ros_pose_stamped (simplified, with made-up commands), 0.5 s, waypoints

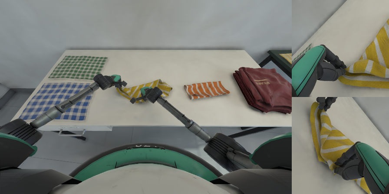R 449 9 796, 3 0 -100, 95 32 2, 0, tips 15 37 125, 22 50 126, 1 50 126, -12 47 121, -28 49 109. L 533 187 826, 9 -1 -100, -99 10 -9, 0, tips 15 -42 125, 22 -51 126, 5 -51 125, -13 -47 121, -27 -49 110. Base. Head 0 54. Camera 93 0 1369, 54 0 -84, 0 -100 0
right_pose: {position: {x: 0.4488, y: 0.0086, z: 0.7965}, orientation: {x: 0.581, y: 0.814, z: 0.009, w: 0.009}}
right_gripper: {position: 0.0000}
right_thumb: {thumb_x: 0.0154, thumb_y: 0.0367, thumb_z: 0.1251}
right_index: {index_x: 0.0222, index_y: 0.0498, index_z: 0.1255}
right_middle: {middle_x: 0.0015, middle_y: 0.0500, middle_z: 0.1259}
right_ring: {ring_x: -0.0123, ring_y: 0.0470, ring_z: 0.1212}
right_little: {little_x: -0.0280, little_y: 0.0493, little_z: 0.1090}
left_pose: {position: {x: 0.5334, y: 0.1868, z: 0.8257}, orientation: {x: -0.669, y: 0.742, z: -0.033, w: 0.033}}
left_gripper: {position: 0.0000}
left_thumb: {thumb_x: 0.0148, thumb_y: -0.0420, thumb_z: 0.1246}
left_index: {index_x: 0.0222, index_y: -0.0513, index_z: 0.1260}
left_middle: {middle_x: 0.0048, middle_y: -0.0510, middle_z: 0.1253}
left_ring: {ring_x: -0.0129, ring_y: -0.0474, ring_z: 0.1214}
left_little: {little_x: -0.0270, little_y: -0.0495, little_z: 0.1096}
base: {forward: 0.0000, left: 0.0000, turn_left: 0.000}
head: {pan: -0.001, tilt: 0.947}

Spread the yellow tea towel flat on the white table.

right_pose: {position: {x: 0.4538, y: 0.0036, z: 0.8265}, orientation: {x: 0.582, y: 0.813, z: 0.005, w: 0.007}}
right_thumb: {thumb_x: 0.0202, thumb_y: 0.0744, thumb_z: 0.1056}
right_index: {index_x: 0.0181, index_y: 0.0288, index_z: 0.1148}
right_middle: {middle_x: 0.0055, middle_y: 0.0383, middle_z: 0.1195}
right_ring: {ring_x: -0.0123, ring_y: 0.0478, ring_z: 0.1211}
right_little: {little_x: -0.0278, little_y: 0.0497, little_z: 0.1090}
left_pose: {position: {x: 0.5334, y: 0.1868, z: 0.8457}, orientation: {x: -0.667, y: 0.744, z: -0.036, w: 0.033}}
left_thumb: {thumb_x: 0.0195, thumb_y: -0.0781, thumb_z: 0.1047}
left_index: {index_x: 0.0181, index_y: -0.0279, index_z: 0.1148}
left_middle: {middle_x: 0.0049, middle_y: -0.0408, middle_z: 0.1202}
left_ring: {ring_x: -0.0129, ring_y: -0.0482, ring_z: 0.1219}
left_little: {little_x: -0.0271, little_y: -0.0494, little_z: 0.1096}
base: {forward: -0.0001, left: 0.0001, turn_left: 0.000}
